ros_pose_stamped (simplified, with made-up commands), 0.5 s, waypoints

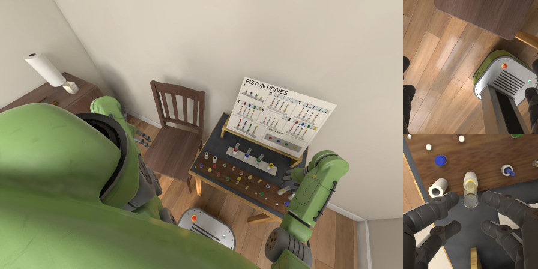R 458 -253 105, -1 0 -100, 19 98 0, 23, tips 19 -19 147, 18 19 147, -18 20 147, -18 -20 147. L 259 504 185, 0 0 -100, 51 -86 0, 126, tips 18 74 147, 18 -74 147, -18 -74 147, -18 74 147. Base. Camera 95 34 822, 49 26 -84, 47 -88 0
right_pose: {position: {x: 0.4579, y: -0.2535, z: 0.1048}, orientation: {x: -0.098, y: -0.995, z: -0.002, w: 0.003}}
right_gripper: {position: 0.0229}
right_thumb: {thumb_x: 0.0187, thumb_y: -0.0195, thumb_z: 0.1469}
right_index: {index_x: 0.0184, index_y: 0.0194, index_z: 0.1470}
right_middle: {middle_x: -0.0184, middle_y: 0.0195, middle_z: 0.1467}
right_ring: {ring_x: -0.0184, ring_y: -0.0196, ring_z: 0.1466}
left_pose: {position: {x: 0.2589, y: 0.5037, z: 0.1849}, orientation: {x: 0.965, y: 0.263, z: 0.001, w: 0.000}}
left_gripper: {position: 0.1261}
left_thumb: {thumb_x: 0.0184, thumb_y: 0.0740, thumb_z: 0.1466}
left_index: {index_x: 0.0184, index_y: -0.0741, index_z: 0.1465}
left_middle: {middle_x: -0.0184, middle_y: -0.0741, middle_z: 0.1465}
left_ring: {ring_x: -0.0184, ring_y: 0.0741, ring_z: 0.1465}
base: {forward: 0.0000, left: 0.0000, turn_left: 0.000}

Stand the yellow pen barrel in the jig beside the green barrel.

right_pose: {position: {x: 0.4578, y: -0.2537, z: 0.1019}, orientation: {x: -0.098, y: -0.995, z: -0.001, w: 0.002}}
right_gripper: {position: 0.0000}
right_thumb: {thumb_x: 0.0187, thumb_y: -0.0134, thumb_z: 0.1471}
right_index: {index_x: 0.0184, index_y: 0.0138, index_z: 0.1472}
right_middle: {middle_x: -0.0184, middle_y: 0.0100, middle_z: 0.1468}
right_ring: {ring_x: -0.0184, ring_y: -0.0102, ring_z: 0.1466}
left_pose: {position: {x: 0.2586, y: 0.5039, z: 0.1848}, orientation: {x: 0.965, y: 0.262, z: 0.001, w: 0.001}}
base: {forward: -0.0001, left: 0.0000, turn_left: 0.000}
